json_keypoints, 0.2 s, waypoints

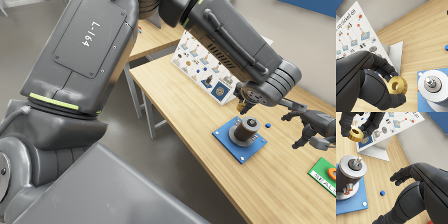R 484 -151 156, 9 4 -99, 90 42 10, 74, tips 13 -4 104, 20 83 106, 5 83 105, -9 34 55, -18 33 50. L 494 -6 164, 0 0 -100, -98 -19 0, 29, tips 14 -17 104, 20 -58 105, 5 -58 105, -9 -36 47, -18 -35 43. Base. Camera 116 38 528, 50 33 -80, 54 -84 0
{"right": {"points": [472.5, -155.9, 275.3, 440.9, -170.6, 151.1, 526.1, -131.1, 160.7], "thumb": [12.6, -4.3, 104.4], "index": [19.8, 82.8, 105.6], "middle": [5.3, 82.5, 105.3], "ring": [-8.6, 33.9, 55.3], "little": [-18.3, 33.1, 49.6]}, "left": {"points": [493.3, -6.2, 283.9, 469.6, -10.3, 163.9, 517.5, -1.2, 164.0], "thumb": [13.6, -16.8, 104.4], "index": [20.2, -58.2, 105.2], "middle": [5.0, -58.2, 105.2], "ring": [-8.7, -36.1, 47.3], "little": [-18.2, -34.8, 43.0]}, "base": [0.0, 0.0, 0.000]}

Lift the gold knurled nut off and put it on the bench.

{"right": {"points": [473.7, -96.1, 286.5, 442.3, -110.3, 162.3, 527.4, -70.9, 172.1], "thumb": [12.7, -4.3, 104.5], "index": [19.8, 82.8, 105.7], "middle": [5.2, 82.7, 105.3], "ring": [-8.6, 34.0, 54.6], "little": [-18.1, 33.1, 49.6]}, "left": {"points": [497.5, 40.3, 263.3, 481.0, 40.7, 143.3, 514.3, 40.8, 143.3], "thumb": [14.3, -35.0, 100.3], "index": [19.0, -49.3, 103.0], "middle": [5.0, -50.2, 102.2], "ring": [-9.0, -35.6, 46.8], "little": [-17.8, -34.8, 43.0]}, "base": [0.1, 0.1, 0.000]}
